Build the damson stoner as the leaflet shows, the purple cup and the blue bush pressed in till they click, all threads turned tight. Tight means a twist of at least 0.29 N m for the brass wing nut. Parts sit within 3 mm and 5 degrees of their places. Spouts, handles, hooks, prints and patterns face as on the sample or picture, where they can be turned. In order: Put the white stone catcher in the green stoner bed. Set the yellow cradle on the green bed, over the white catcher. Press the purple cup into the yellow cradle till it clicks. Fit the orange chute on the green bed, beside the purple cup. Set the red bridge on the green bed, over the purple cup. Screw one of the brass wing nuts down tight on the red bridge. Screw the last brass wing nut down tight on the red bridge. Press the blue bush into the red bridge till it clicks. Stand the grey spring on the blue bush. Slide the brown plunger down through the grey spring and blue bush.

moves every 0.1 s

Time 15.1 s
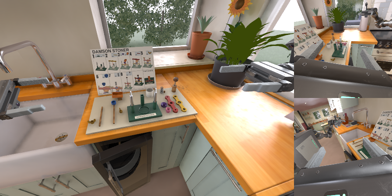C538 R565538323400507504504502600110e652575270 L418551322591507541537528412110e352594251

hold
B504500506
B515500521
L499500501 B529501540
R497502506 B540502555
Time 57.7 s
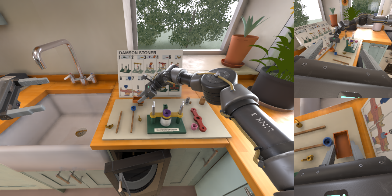C538 R488613390430572499499500600042e564549328 L418552322591507541537528412110e352595251

R502477500500503500500
R508478500500509500500
R516482499500515501500
R524484496500522501500
R529482492500526502500
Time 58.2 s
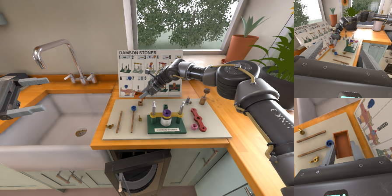C538 R493604389431571512517500599042e577542327 L418552322591507541537528412110e352595251

R529480488500528501500
R528479485501529501500e546483486
R525480483501529501500e536482486
R524481483501529501500e529481486
R524483482500528501500
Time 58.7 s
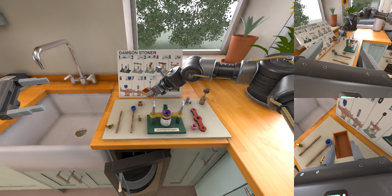C538 R505595383442570543560500580042e598535321 L418552322591507541537528412110e352595251

R525483481500528501500
R524484479500528501500
R524485478501529500500
R524486476501529500500
R523488475501529500500e472464495
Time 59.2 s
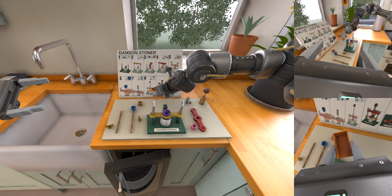C538 R517587373466568565589501545042e599524317 L418552322591507541537528412110e352595251

R522491476500527500500e466462494
R521495477500525499500e459461493
R518501481500522499500e457465492
R513506486500518499500e458471493
R508509492500512499500e464480494
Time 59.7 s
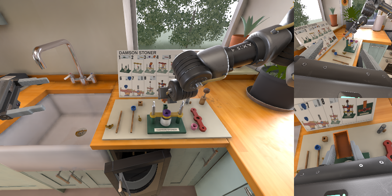C538 R526585363493567574600501509042e583508313 L418552322591507541537528412110e352595251

R504507497500508499500e475487496
R503505499e486494498
hold
hold
hold
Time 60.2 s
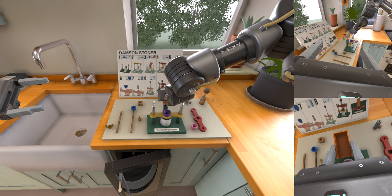C538 R527588362498567574600500502042e576504312 L418552322591507541537528412110e352595251

hold
R499501500
R500503499
R501505499
R501506499
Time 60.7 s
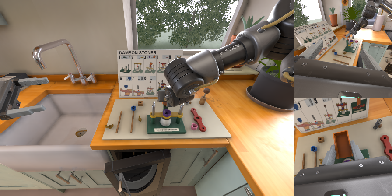C538 R527589362498567574600500502042e576505313 L418552322591507541537528412110e352595251

R501506500
R500506500
R500506499
R500507500
R500507500
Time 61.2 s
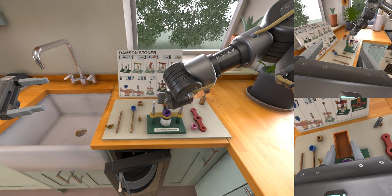C538 R527592362498567574600500502042e575507314 L418552322591507541537528412110e352595251

R500506500
R500506500
R500506500
R500506500
R500506500
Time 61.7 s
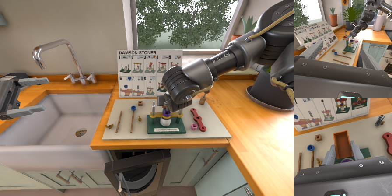C538 R527595362498567574600500502042e574509315 L418552322591507541537528412110e352595251

R500505500
R500504500
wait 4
R500502500
hold
R500501500499500500510
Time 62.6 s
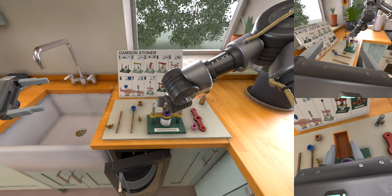C538 R527595362498567575600500502042e574510316 L418552322591507541537528412110e352595251

hold
hold
hold
hold
R501499500
R500498500
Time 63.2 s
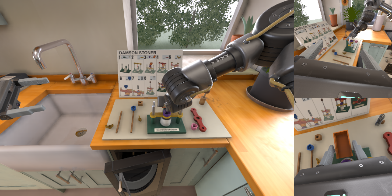C538 R527596362498567574600500502052e574510316 L418552322591507541537528412110e352595251

R500494500
R501489500
R509483500
R520481500499500500500
R536483500498500500500
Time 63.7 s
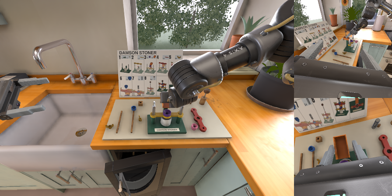C538 R532589362498568574600500502052e580507313 L418552322591507541537528412110e352595251

R550488501497501500488e558496483
R558496501496501500500e565503481
R560502501496500500500e566511479
R559511500496500500500e566520479
R557518500496500500500e562527479
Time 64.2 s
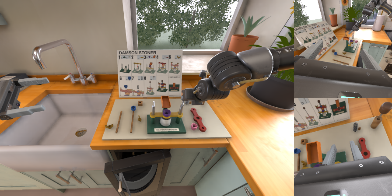C538 R558589362499572569600500502040e608509305 L418552322591507541537528412110e352595251

R552528501e554533483
R546536501497501500500e546536486
R537544500497501500500e534537492
R526545500497500500500e522535497
R515542500497500500500
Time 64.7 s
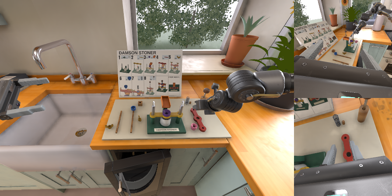C538 R576608362499575566600500501040e628525299 L418552322591507541537528412110e351595251

R507534500498500500500
R503524499
R502515499499500500500
R501507500
hold
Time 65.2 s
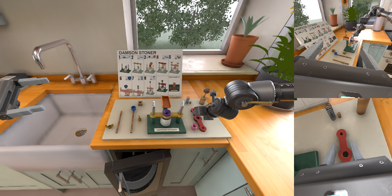C538 R577617362499577564600500501040e630533300 L418552322591507541537528412110e352595251

hold
hold
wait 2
R500504503
R499508506
R499512510
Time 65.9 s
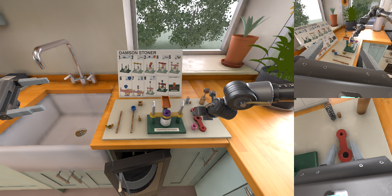C538 R577618363499577564600500501040e630534301 L418552322591507541537528412110e352595251

R499513511
R500511509500499499500
R500507505
hold
hold
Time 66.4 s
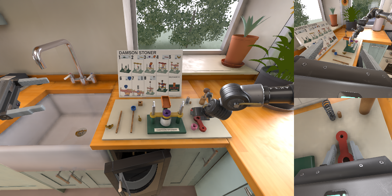C538 R577622367499577564600499502040e629538303 L418552322591507541537528412110e352595251

hold
R500500501500500500470
hold
hold
hold
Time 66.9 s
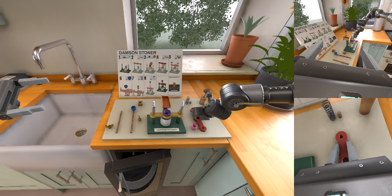C538 R577622367499577564600499502022e629538303 L418552322591507541537528412110e352595251

hold
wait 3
R501495500
R500489499
R498478499500494501500
R496471499500488500500e514486482
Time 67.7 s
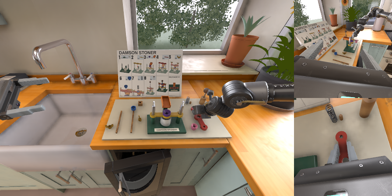C538 R577617367496577564600500506022e630536301 L418552322591507541537528412110e352595251

R492460498500480500500e519483475
R487452496500475500500
R479447494500471501500
R472447492500469501500
R463448489500468500500
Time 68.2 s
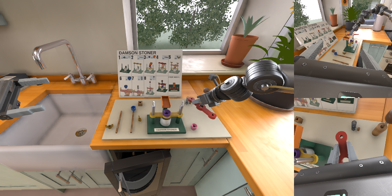C538 R568595364469577556588500548022e637528290 L418552322591507541537528412110e352595251

R458453487500468500500e494479496
R453459485500468500500e488479503
R449464484500468500500e484481508
R446469482500468500500e478483514
R444475481499468500500e474484518
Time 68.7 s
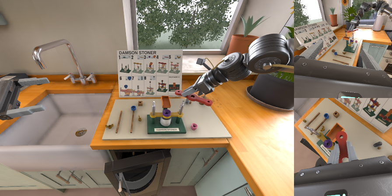C538 R545577357446577534552499585022e631519292 L418552322591507541537528412110e352595251

R443481481499469501500e470487522
R445488481500471500500e469490523
R451495483500474501500e470494522
R458501484500477500500
R469507488500482500500
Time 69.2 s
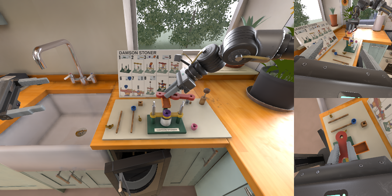C538 R521574349437577507511500599022e617515302 L418552322591507541537528412110e352595251

R478510491500486500500
R488511495500490501500
R494508497500494501500
R499504499500497500500
hold
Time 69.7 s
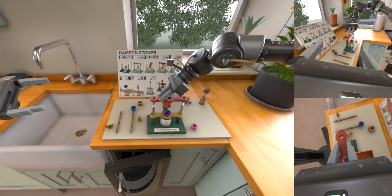C538 R517578347436577499498500600022e612517307 L418552322591507541537528412110e352595251

hold
hold
R499502500
R499506500
R499510499
R500513499
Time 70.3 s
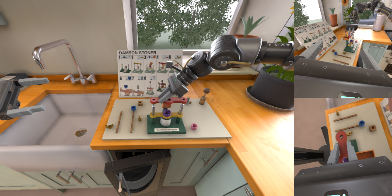C538 R516580347436577499498500600022e612517307 L418552322591507541537528412110e352595251

R501515500
R500517500
R500513500
R500508500
hold
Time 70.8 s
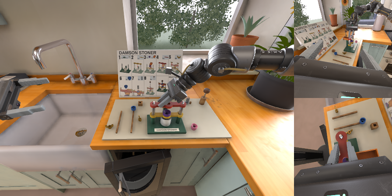C538 R516586347436577499499500600022e612521309 L418552322591507541537528412110e352595251

hold
hold
R500501500
hold
R500501500500500500511
hold
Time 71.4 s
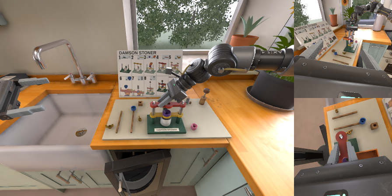C538 R516586347436577499498500600029e612521309 L418552322591507541537528412110e352595251

hold
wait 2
R500499500
R500496500
R500491500
R499486501500503498500
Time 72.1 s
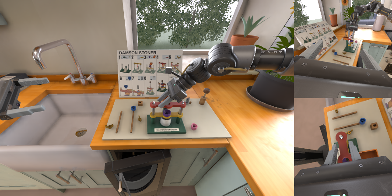C538 R516585347436577499498500600033e612521309 L418552322591507541537528412110e352595251

R497481502500508494500
R490480505499514490500
R481481507499519486500
R472489510497523484500
R467498512496525483500e431469507
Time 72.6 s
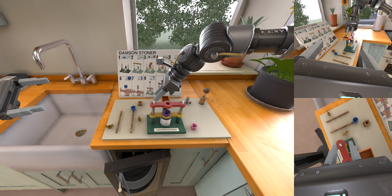C538 R510577350450586511521500598033e599509309 L418552322591507541537528412110e352595251

R466509512494526483500
R469519511493526483500
R474528509491527483500
R478536506489528483500
R483540504488529484500
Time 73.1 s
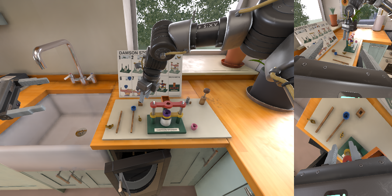C538 R497586354482597513561501579033e563505314 L418552322591507541537528412110e352595251

R486543502487528486500
R490544501489523489500
R493545501492515493500
R496544501
R498538501499502499500
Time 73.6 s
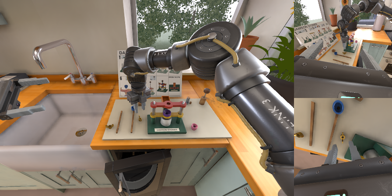C538 R492607355500600500583500556033e540521317 L418552322591507541537528412110e352595251

R499529500
R500519500
R500511500
hold
hold
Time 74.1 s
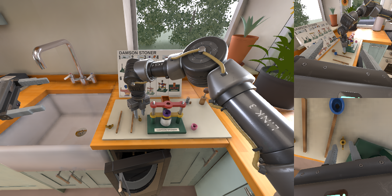C538 R491616355500600500583500556033e539527319 L418552322591507541537528412110e352595251

hold
hold
hold
R500505499
R500511499500501501500
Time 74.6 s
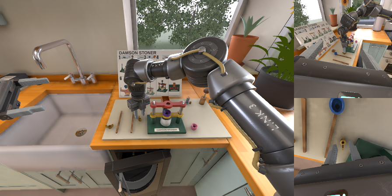C538 R491617355500600500583500556033e539527320 L418552322591507541537528412110e352595251

R500517499
R501517500
R501514500
R500508500
R500503500
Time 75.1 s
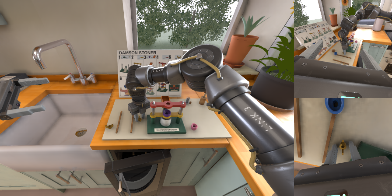C538 R491623355499600500584500555033e540531321 L418552322591507541537528412110e352595251

hold
hold
R500500500500500500479
hold
hold
hold
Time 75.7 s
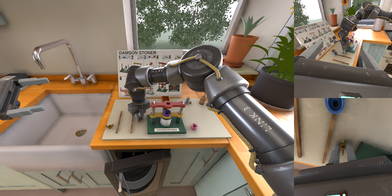C538 R491624355500600500584500555018e540531321 L418552322591507541537528412110e352595251

hold
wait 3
R501495500
R501489500500499500500
R501480500500493500500
R501473499500486500500
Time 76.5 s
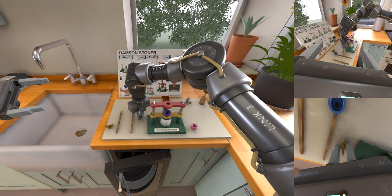C538 R491619355500600500581500559018e540529320 L418552322591507541537528412110e352595251

R503463500500478500500
R505456500500472500500
R509447501500467500500
R512443501500463500500
R519442501500462500500
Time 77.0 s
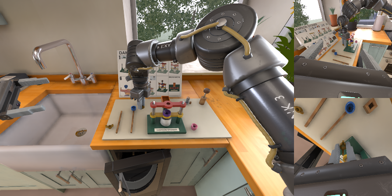C538 R495596356500600500542500591018e542513314 L418552322591507541537528412110e352595251

R525444501500461500500
R533448501500461500500e517458475
R540454502500460500500e522463477
R547462501500460500500e529470482
R553470501500461500500e537479489
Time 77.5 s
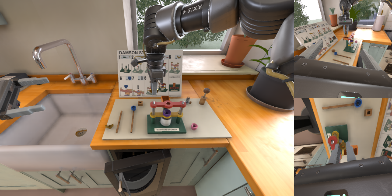C538 R512574356499600500480500598018e552494304 L418552322591507541537528412110e352595251

R558481500500461499500e543486494
R560490499500461499500e547492496
R557500496499463499500e545494495
R551507493499466500500
R542512489500470500500
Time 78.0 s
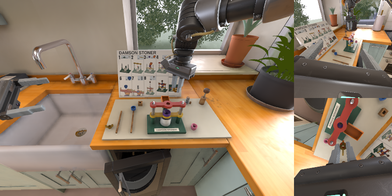C538 R538572354499600500428500569018e572489300 L418552322591507541537528412110e352595251

R532515487500474500500
R520515485500479500500
R511514485500484500500
R503510488500489500500
R499506491500493500500
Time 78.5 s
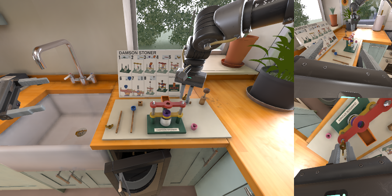C538 R545578348499600500411500546018e583488298 L418552322591507541537528412110e352595251

hold
hold
hold
hold
R500501500
R500504499500500499500
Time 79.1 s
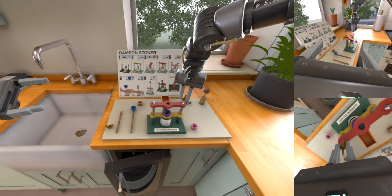C538 R545579347499600500411500545018e583488298 L418552322591507541537528412110e352595251

R499506499
R499506499
R500505500
R501505500
R501505500
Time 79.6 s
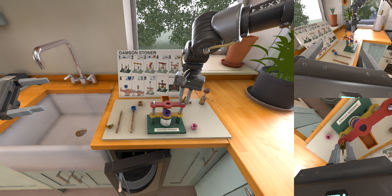C538 R545582347500600500410500545018e583489299 L418552322591507541537528412110e352595251

R500506500
R500505500
hold
R500504500
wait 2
R500504500500514500500e505507505
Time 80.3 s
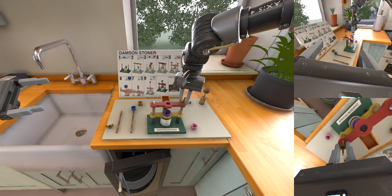C538 R545582347500600500410500545018e583490299 L418552322591507541537528412110e352595251

R500504500500529500500e509513509
R499504500500546500500e514519514
R500504500500555501500e515521515
R500504500500561501500
R500504500500562501500
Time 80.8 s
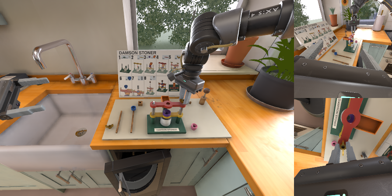C538 R545582347500600501459500591018e589496304 L418552322591507541537528412110e352595251

R500504500500563500500
R500504500500562500500e503508505
R500504500500562500500e503507505
R500504500500563501500e504508505
R500504499500563501500e503505504
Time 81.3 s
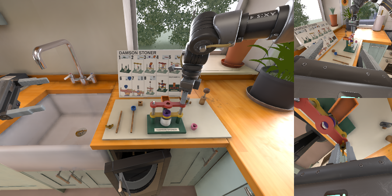C538 R545582348501600501555499583018e590500306 L418552322591507541537528412110e352595251

R500504499500563501500e501503502
R500504499499562500500e500504503
R500504499499562500500e500505503
R500504499499562500500e499501501
R499504499500563500500e499500500
